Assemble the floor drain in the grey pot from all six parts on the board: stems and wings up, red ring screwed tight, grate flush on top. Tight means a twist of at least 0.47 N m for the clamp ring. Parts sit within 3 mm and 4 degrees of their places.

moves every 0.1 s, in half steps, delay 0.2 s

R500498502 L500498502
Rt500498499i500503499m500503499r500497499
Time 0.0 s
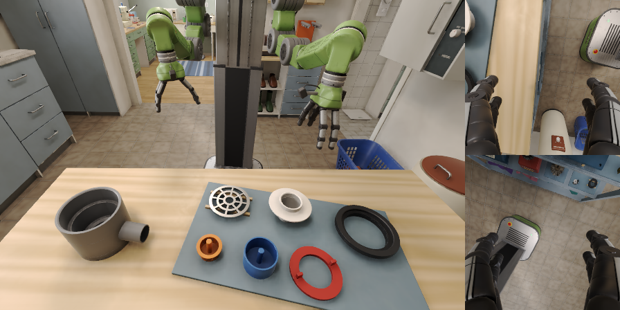C537 R452583438510599496407507464126t518426647i518574647m482574647r482426647e457551511 L568583391493599492490507599126t518574647i518426647m482426647r482574647e562542469

Rt500490495i500510495m500510495r500490495
Rt500481488i500520489m500520489r500480489
Rt500477483i500524484m500524484r500476484
Rt500483485i500519486m500519486r500481486
hold
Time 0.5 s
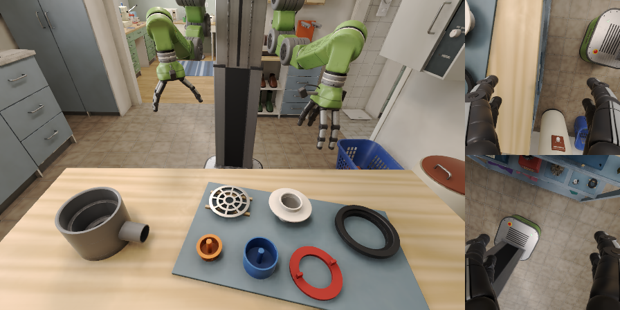C537 R452583438510599496407507464126t518408635i518591637m482591637r482409637e457551511 L568583391493599492490507599126t518574647i518426647m482426647r482574647e562542469

Rt500497497
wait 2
R500494502 L500492502
R500480502e500482498 L500480502e500482498
R500466502e500468498 L500466502e500468498
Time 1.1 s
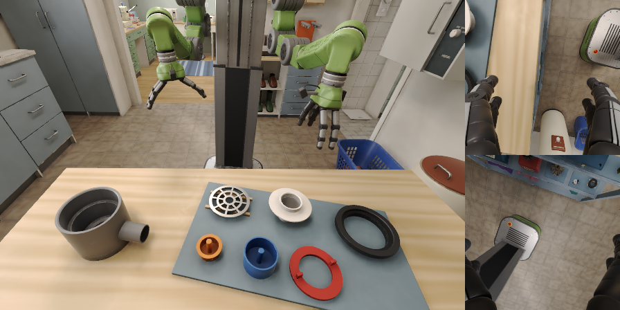C537 R452583438510599496407507464126t518399627i518601630m482601630r482399630e457551511 L568583391493599492490507599126t518574647i518426647m482426647r482574647e562542469

R500460504e500462498 L500460504e500460500
R498468504e500470500 L498468504e500468500
Re500484498 L498484502e500482498
hold
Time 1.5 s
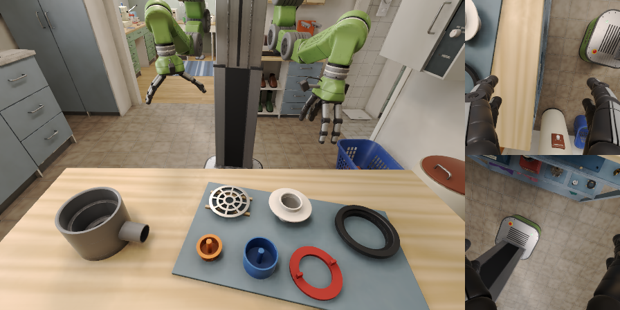C537 R452577438509599496407507464126t518399627i518601630m482601630r482399630e457544511 L568577391493599492490507599126t518574647i518426647m482426647r482574647e562535470

L500498502
hold
hold
R504498500498492500500t500503502i500497502m500497502r500503502 L492498504498508500500t500497500i500503500m500503500r500497500
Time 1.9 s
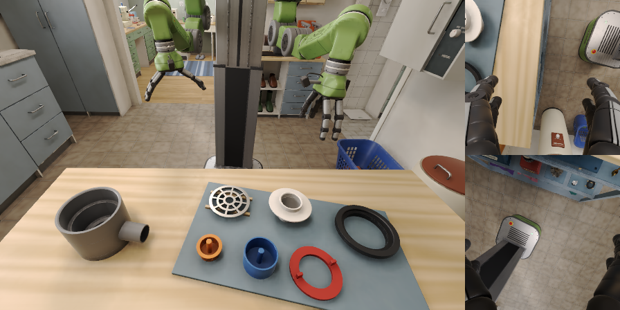C537 R452576438510599496407507464126t518399627i518601630m482601630r482399630e457543511 L568576391493599492490507599126t518574647i518426647m482426647r482574647e562534469

R506498496496478502500t500508507i500490506m500490506r500510506 L482498504494520500500t500492500i500509500m500509500r500491500
R510498490494454504500t500512510i500487508m500487508r500513508 L460498507490542500500t500488500i500512500m500512500r500488500
R516498482490428504500t500512510i500488508m500488508r500512508 L438500515484566502500t500490500i500511500m500511500r500489500
R522498478488404506500t500512509i500489507m500489507r500511507 L420502525476588500500t500492500i500511500m500511500r500489500
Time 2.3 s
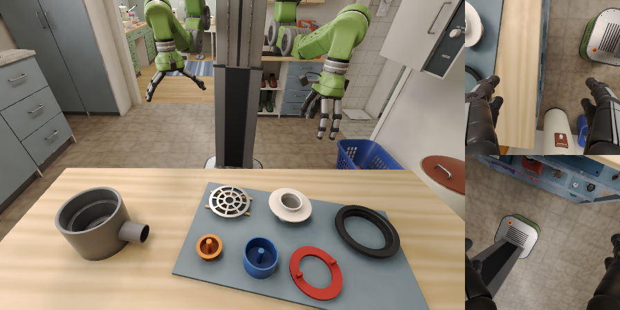C537 R453576437509599495411506454126t518404631i518595633m482595633r482405633e457543510 L565576391493599490500510600120t518568647i518433647m482433647r482567647e561535471

R524498476486390508500t500512508i500488508m500488508r500512508 L410502533472600496500t500494500i500511500m500511500r500489500
R522498476484384510500t500512507i500488507m500488507r500512507e504500486 L407504543468602494500t500495500i500511500m500511500r500489500e486512534
R518498478484382510500t500510504i500489505m500489505r500511505 L411510547468600492500t500494500i500511500m500511500r500489500
R514504478484382512500t500508503i500488503m500488503r500512503 L413516553464596490500t500493500i500511500m500511500r500489500
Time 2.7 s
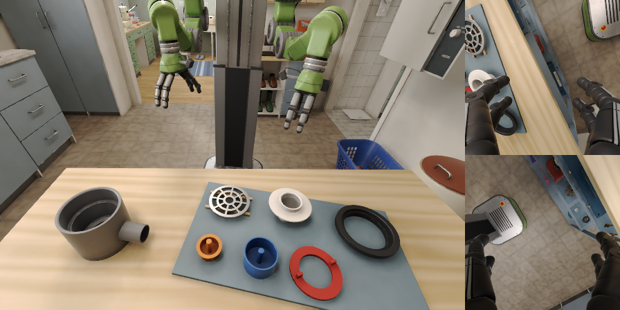C537 R457576432508599493463497407126t518420643i518581643m482581643r482419643e458542507 L548576396485597480560525576094t518557647i518447647m482447647r482553647e556540483

R510506476484380512500t500506501i500490501m500490501r500510501 L417518555462594486500t500492500i500511500m500511500r500489500
R506508474486380514500t500504500i500488500m500488500r500512500 L421518557462592484500t500491500i500511500m500511500r500489500
R504508474486382516500t500505500i500488500m500488500r500512500 L423520557462590482500t500491500i500505500m500505500r500495500
R500512470486382518500t500507500i500488500m500488500r500512500 L425520559460586479500t500491500i500504500m500504500r500496500
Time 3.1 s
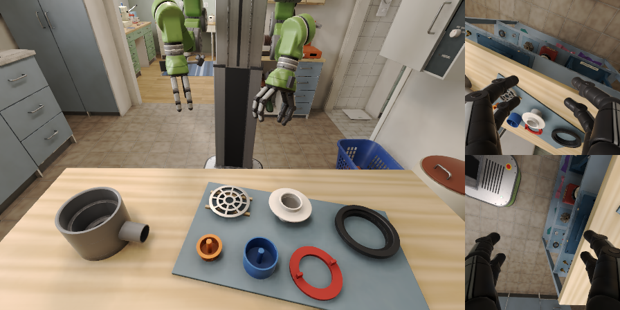C537 R460577426508599489547487413120t518430647i518566647m482566647r482434647e458541505 L530579406477592469595528513073t518548647i518460647m482460647r482540647e555546500

R498512468486382518500t500510500i500488500m500488500r500512500 L427518559458584477500t500491500
R496510464486382518500t500509500i500488500m500488500r500512500 L427518559456582475500t500497500i500508499m500508499r500492499
R497508460486382520500t500509500i500488500m500488500r500512500 L427518559456582473500t500487497i500523494m500523494r500477494
R497508456486382522500t500509500i500488500m500488500r500512500 L427516561454580471500t500496499i500504499m500504499r500496499
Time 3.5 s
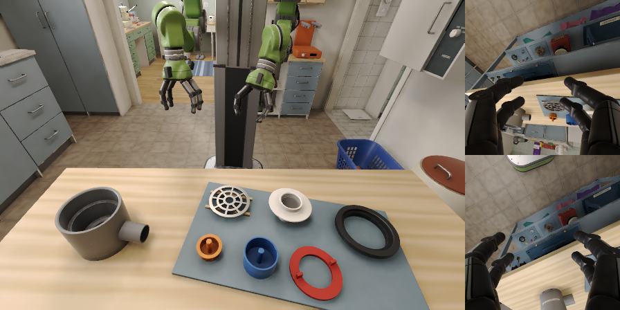C537 R460579419506599486598491480095t518440647i518551647m482551647r482449647e458539502 L514583417469586460585506448056t518537647i518465647m482465647r482535647e558550515

R499510452486382522500t500509500i500488500m500488500r500512500 L429514561452576469500t500500501i500493501m500493501r500507501
R499508448488382524500t500510500i500488500m500488500r500512500 L429512563448576467500t500505501
R501506446488382524500t500510500i500488500m500488500r500512500 L431512563446576465500
R505504444488384526500t500510500i500488500m500488500r500512500 L435508561448570465500
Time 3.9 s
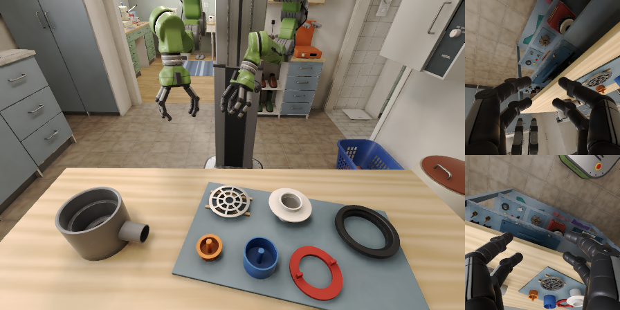C537 R460582409506598482579507561069t518452647i518537647m482537647r482463647e458537495 L499586430463579451542467415047t518533647i518470646m482470646r482530646e566552524

R509504442486384526500t500511500i500488500m500488500r500512500 L439506555452562467500
R513504442488384528500t500512500i500495500m500495500r500505500 L455504543462546474500
R517504442488384528500t500512500i500495500m500495500r500505500 L472502528476528484500
R521502442488382530500t500513500 L486500514488514492500
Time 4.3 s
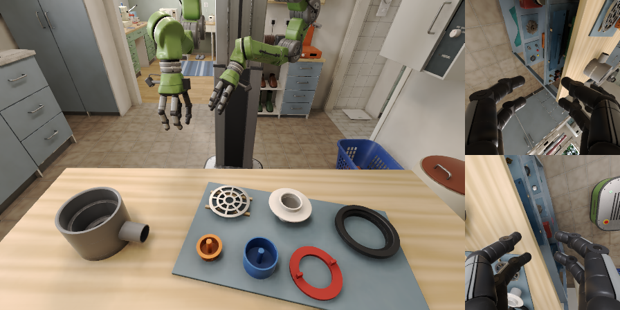C537 R461583397505598478504521598042t518465647i518523647m482523647r482477647e459534485 L485587441456570444489434426053t518535646i518466646m482466646r482534646e573552524

R523502444488384530500t500504499i500492498m500492498r500508498 L494500506
R527502448490384532500t500514495i500478492m500478492r500522492
R529504452490386532500t500503499i500497499m500497499r500503499
R527504458490398530500t500511497i500490496m500490496r500510496
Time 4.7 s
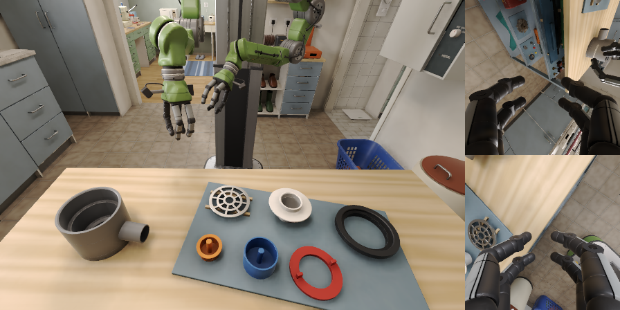C537 R465584384504597475426520565023t518477646i518517646m482517646r482483646e461530476 L483588444455568442478429433053t518535646i518466646m482466646r482534646e574553523

R522504466492414526500t500497502i500512504m500512504r500488504
R516500480494442518500
R510500490496466510500
R504500498498486504500
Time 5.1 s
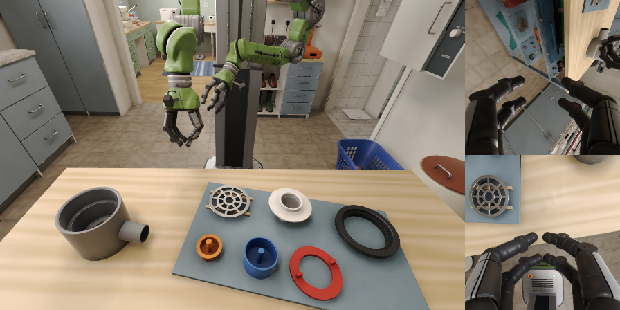C537 R470585376503596472400503502012t518484645i518512644m482512644r482488644e463527470 L483588444455568443478429433053t518535646i518466646m482466646r482534646e574553523

hold
hold
L500498502
hold
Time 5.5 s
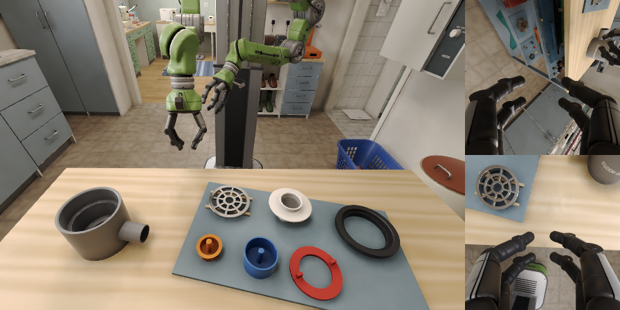C537 R471585375503596471400500492022t518481646i518519646m482519646r482481646e463527470 L483588444455568443479429433053t518535646i518466646m482466646r482534646e574553523

hold
R500498504
L500498504
R500496504
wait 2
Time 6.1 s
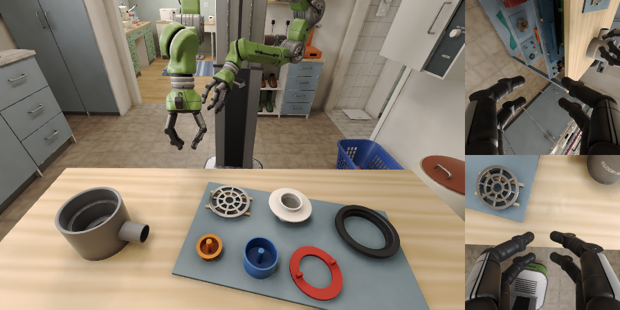C537 R471585375503596471400500492022t518481646i518519646m482519646r482481646e463527470 L483587444455568443479429433053t518535646i518466646m482466646r482534646e574552523

hold
B502500501
B508500505
B518500511
B528500517
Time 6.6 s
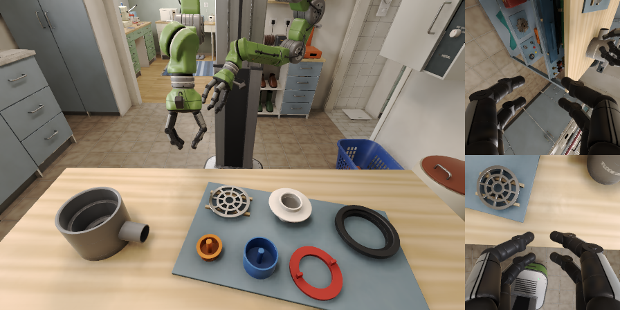C537 R472584374503596471400500491022t518481646i518519646m482519646r482481646e463527469 L483587443455568442479429433053t518535646i518466646m482466646r482534646e574553522

B537501522
B544501526
B549501529
B553502531
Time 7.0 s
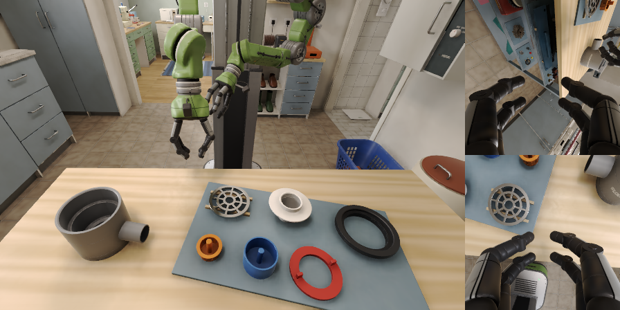C537 R480584358504596471401500486022t518481646i518519646m482519646r482481646e466527452 L487587427459568440483429432053t518535646i518466646m482466646r482534646e573553512

B556502533
B557502534
B555502534
B552502532
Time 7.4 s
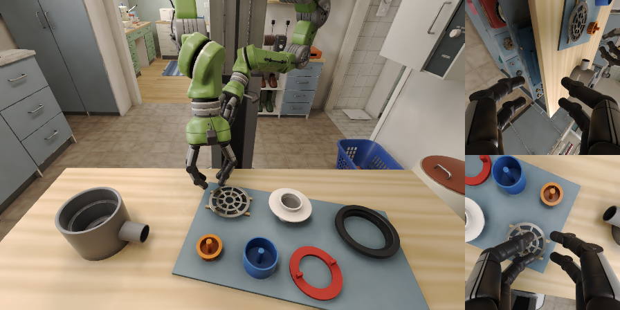C537 R496585333507596472403500476022t518481646i518519646m482519646r482481646e473527425 L496588402465568436489429430053t518535646i518466646m482466646r482534646e574553495

R500498504 B548501529
B542501525
B534501520
B525500515
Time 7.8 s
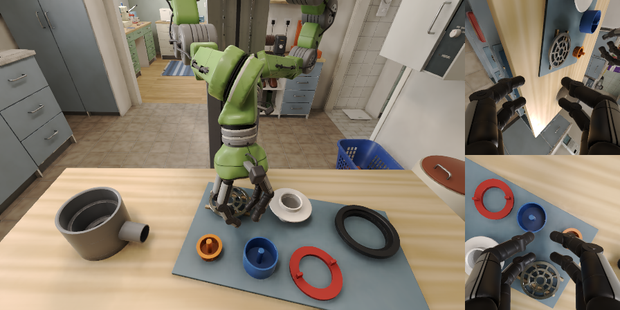C537 R512585311509596473405500468022t518481646i518519646m482519646r482481647e481527403 L506588381470568433496429429053t518535646i518466646m482466646r482534646e576552481

B517500510
hold
hold
hold
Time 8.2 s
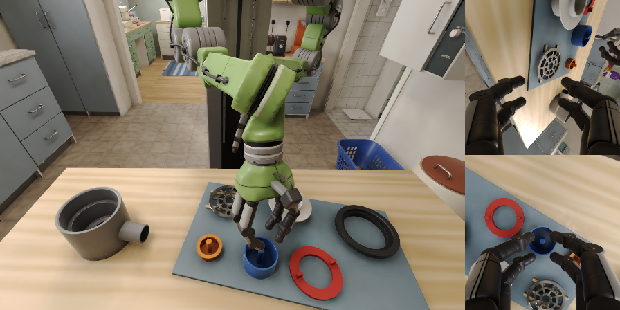C537 R518585304510596473406500465022t518481646i518519646m482519646r482481647e484527394 L511588373472568433498429429053t518535646i518466646m482466646r482534646e577552475

hold
hold
hold
hold
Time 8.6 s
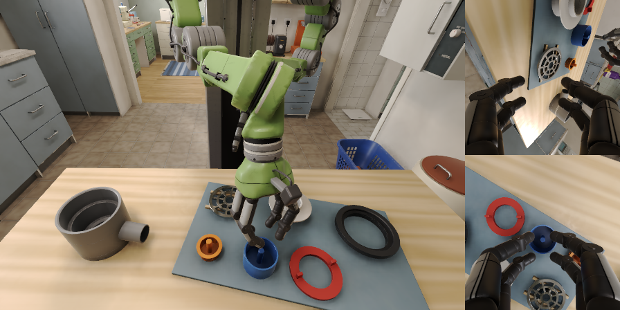C537 R518584305510596473406500465022t518481646i518519646m482519646r482481647e484527394 L510587374472568432498429429053t518535646i518466646m482466646r482534646e577552476

hold
hold
hold
hold
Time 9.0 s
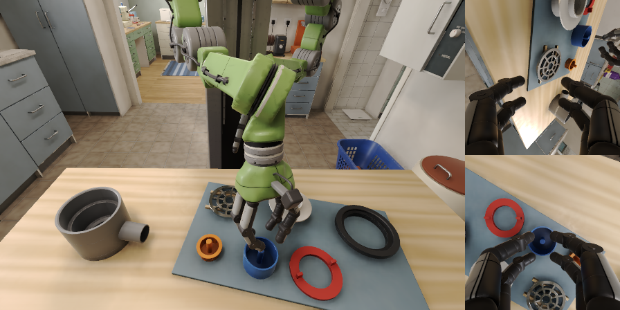C537 R518585305510596473406500465022t518481646i518519646m482519646r482481647e484527394 L510588374472568432498429429053t518535646i518466646m482466646r482534646e577552475

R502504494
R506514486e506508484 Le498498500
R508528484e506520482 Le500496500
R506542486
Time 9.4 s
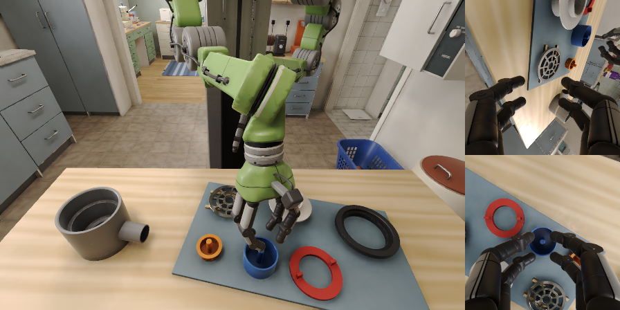C537 R519586303510596473406500465022t518481646i518519646m482519646r482481647e485527392 L510587374472568432498429429053t518535646i518466646m482466646r482534646e577552475

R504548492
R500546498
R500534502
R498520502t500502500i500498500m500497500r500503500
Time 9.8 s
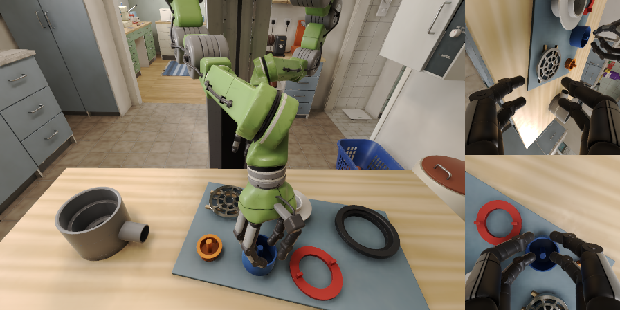C537 R520596301510596473406500465022t518481646i518519646m482519646r482481647e486532390 L510587374472568432498429429053t518535646i518466646m482466646r482534646e577552475

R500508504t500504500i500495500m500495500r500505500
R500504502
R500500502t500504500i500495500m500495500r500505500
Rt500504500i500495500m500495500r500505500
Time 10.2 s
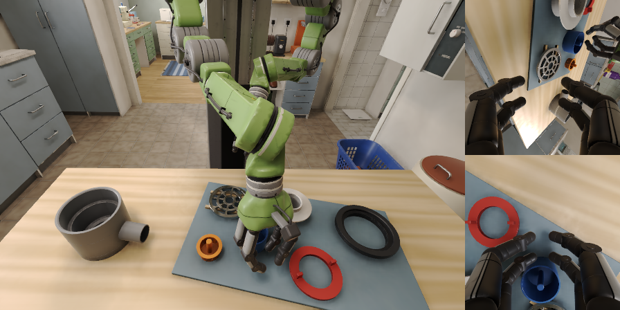C537 R520599301510596473406500465015t518484646i518515646m482515647r482485647e486533390 L510587374472568432498429429053t518535646i518466646m482466646r482534646e577552475

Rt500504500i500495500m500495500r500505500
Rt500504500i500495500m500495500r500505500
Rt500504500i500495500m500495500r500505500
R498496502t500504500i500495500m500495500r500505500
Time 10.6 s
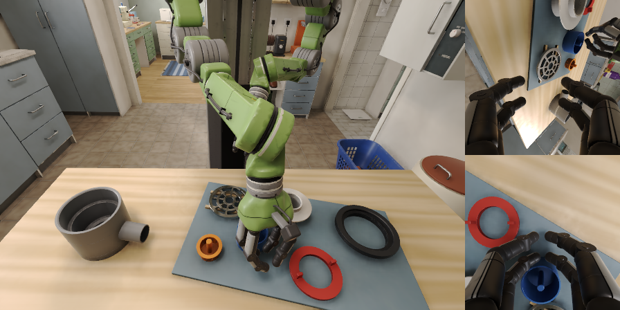C537 R520599301510596473406500465005t518489646i518510647m482510647r482490647e486533390 L510587374472568432498429429053t518535646i518466646m482466646r482534646e577552475

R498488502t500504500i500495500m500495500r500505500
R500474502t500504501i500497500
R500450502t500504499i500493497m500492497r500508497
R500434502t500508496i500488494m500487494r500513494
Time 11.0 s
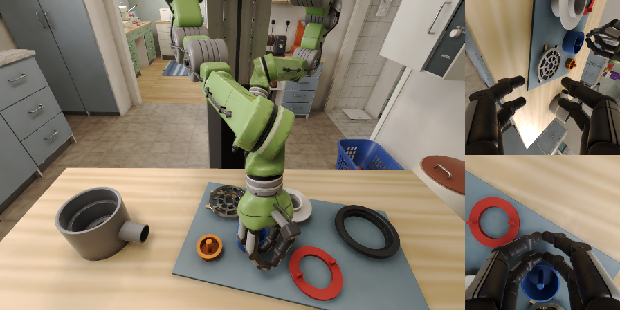C537 R520596301510596473406500465000t518493647i518506647m482507648r482493648e486532390 L510588374472568432498429429053t518535646i518466646m482466646r482534646e577552475

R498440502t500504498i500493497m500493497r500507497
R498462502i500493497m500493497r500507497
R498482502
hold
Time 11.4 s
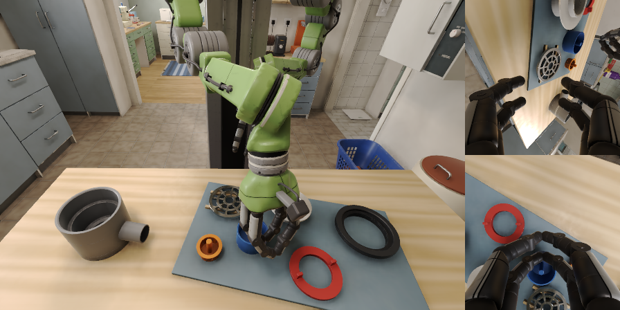C537 R520585301510596473406500465000t518494647i518506647m482506647r482494647e486528391 L510587374472568432498429429053t518535646i518466646m482466646r482534646e577552475

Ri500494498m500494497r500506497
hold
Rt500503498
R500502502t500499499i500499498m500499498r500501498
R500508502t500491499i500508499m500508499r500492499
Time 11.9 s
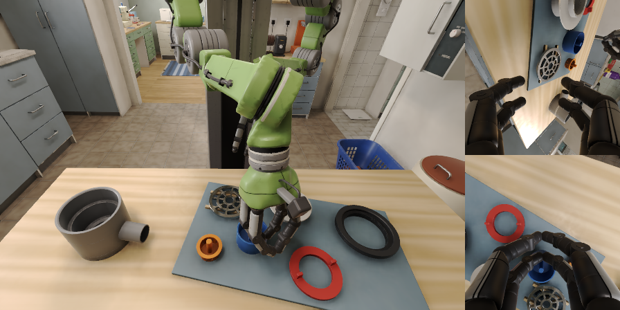C537 R519585301510596473406500465000t518493647i518506647m482506647r482494647e486528390 L510588374472568432498429429053t518535646i518466646m482466646r482534646e577552475

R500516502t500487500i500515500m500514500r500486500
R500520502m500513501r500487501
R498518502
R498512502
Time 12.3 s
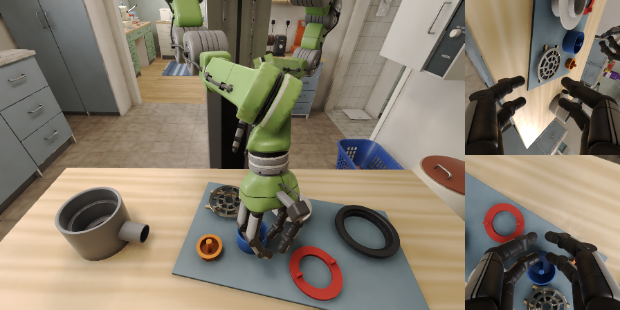C537 R520588301510596473406500465020t518481647i518517647m482517647r482483647e486529390 L510588374472568432498429429053t518535646i518466646m482466646r482534646e577552475

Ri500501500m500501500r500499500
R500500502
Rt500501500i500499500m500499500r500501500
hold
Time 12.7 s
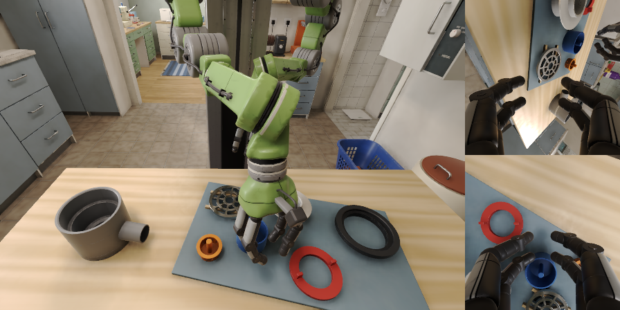C537 R520590301510596473406500465024t518480647i518520647m482520647r482480647e486530390 L510587374472568432498429429053t518535646i518466646m482466646r482534646e577552475

R498498504e500492502 Le500488500
R496498512
R494498522
R489502544
R485498558
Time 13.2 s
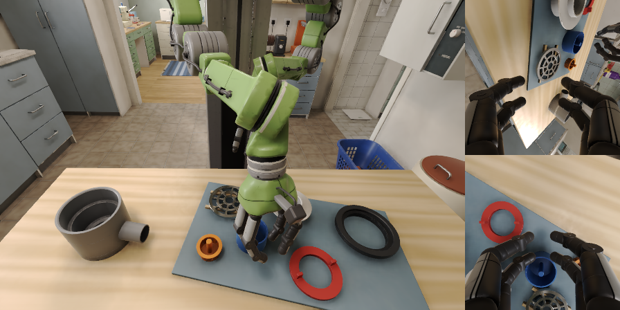C537 R519590303510596473406500465023t518481647i518519647m482519647r482481647e485530393 L510588374472568433498429429053t518535646i518466646m482466646r482534646e577550476

R485500554
R490498538500500500500
R496500520
hold
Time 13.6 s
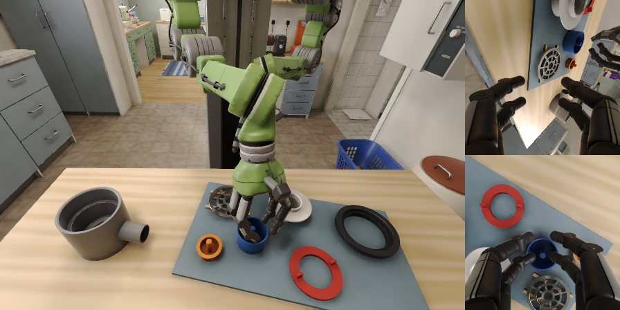C537 R516590313511595472406500465023t518481647i518519647m482519647r482481647e482534402 L510587374472568432498429429053t518535646i518466646m482466646r482534646e577550476

hold
hold
hold
hold
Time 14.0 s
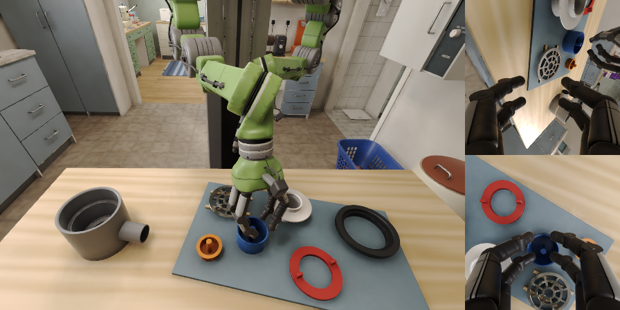C537 R517590313510596473406500465023t518481647i518519647m482519647r482481647e482534403 L510588374472568432498429429053t518535646i518466646m482466646r482534646e577550476

hold
hold
R498506502
R498514502
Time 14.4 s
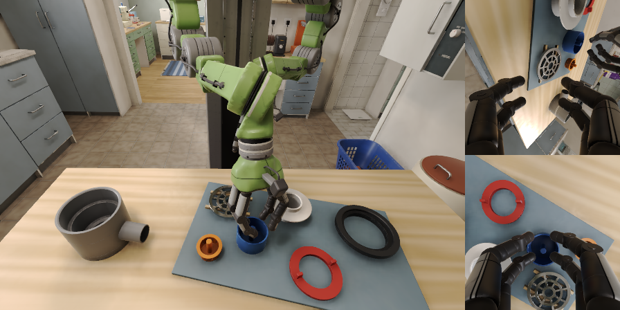C537 R516590314510596473406500465023t518481647i518519647m482519647r482481647e482534403 L510587374472568432498429429053t518535646i518466646m482466646r482534646e577550476

R498528502
R500538502
R500534502
R500522502t500503500i500497500m500496500r500504500
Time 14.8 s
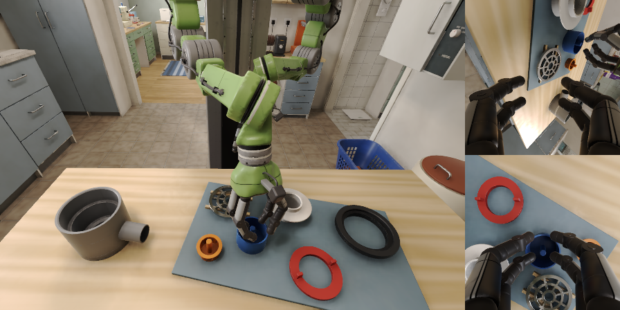C537 R516595314510596473406500465023t518481647i518519647m482519647r482481647e482536403 L510588374472568432498429429053t518535646i518466646m482466646r482534646e577550476

R500510502t500505500i500494500m500494500r500506500
Rt500505500m500494500r500506500
Rt500505500i500494500m500494500r500506500
Rt500505500i500494500m500494500r500506500
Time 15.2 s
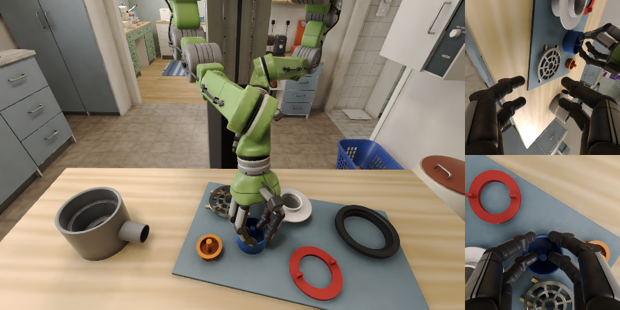C537 R516599314510596473406500465014t518485647i518515647m482515647r482485647e482537403 L510588374472568432498429429053t518535646i518466646m482466646r482534646e577550476

R498500502t500505500i500494500m500497500r500506500
Rt500505500i500494500m500499499r500501499
Rt500505500i500494500
Rt500505500
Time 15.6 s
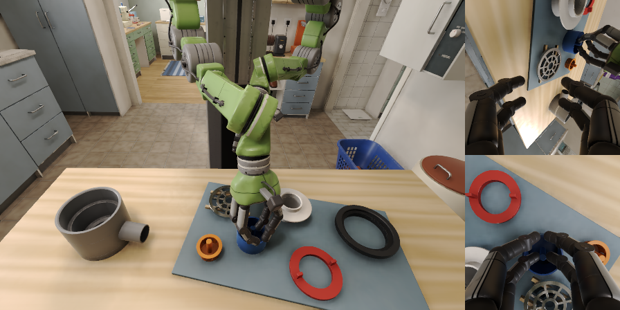C537 R516599314511596473406500465001t518491647i518508647m482513648r482488648e481538403 L510587374472568432498429429053t518535646i518466646m482466646r482534646e577550476

Rt500507496i500489494m500485494r500516494
R500496502t500510494i500484490m500480491r500521491
R500486502t500502498i500494496m500491497r500510497
R500472502t500501499i500497498m500493498r500508498
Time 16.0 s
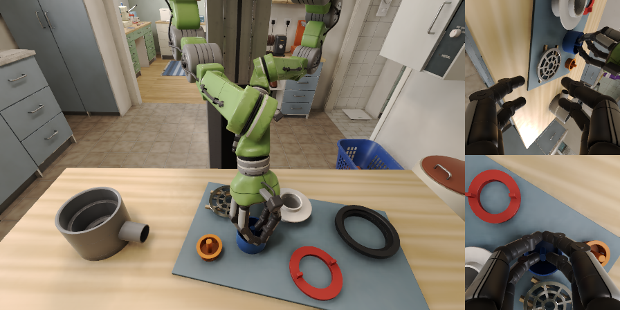C537 R516599314510596473406500465000t518494646i518505646m482512647r482489647e481538403 L510588374472568432498429429053t518535646i518466646m482466646r482534646e577550476

R500450502t500500499
R498436502r500508497
R498442502i500497499
R500462504i500497499
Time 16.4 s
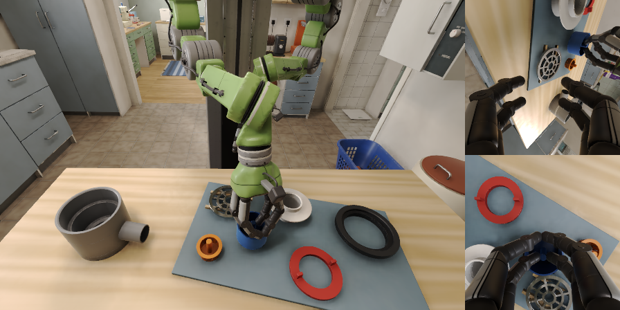C537 R516590314511595472406500465000t518492646i518506646m482513647r482489648e481534403 L510587374472568432498429429053t518535646i518466646m482466646r482534646e577550476

R500480502
hold
Rt500503500
hold
